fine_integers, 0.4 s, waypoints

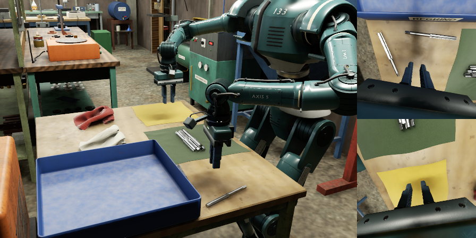R 398 -235 91, -1 0 -100, 100 1 -1, 24. L 449 254 64, 0 0 -100, -22 -98 0, 19. Base. Camera 873 958 518, -37 -85 -37, -92 40 2
39773,-23450,9094,-22095,-22286,145,2371,44937,25419,6401,-31217,3452,9,1854,0,0,0

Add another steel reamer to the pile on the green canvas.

39771,-23452,9088,-22097,-22287,149,2371,46553,33518,5340,-31196,-3436,-79,1854,-18,6,0
